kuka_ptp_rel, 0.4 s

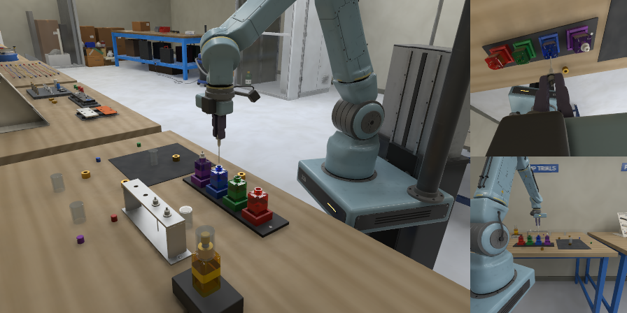R joints -5 18 4 114 -18 57 -30, 483 62 178, 0 -1 -100, 43 -90 1, 9. Torso joints 518. Base. Camera 637 818 448, -23 -89 -40, -97 24 2

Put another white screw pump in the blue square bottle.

PTP_REL {A1 -0.21, A2 2.39, A3 -0.08, A4 1.92, A5 1.17, A6 -5.13, A7 1.98}
GRIP(5.5)
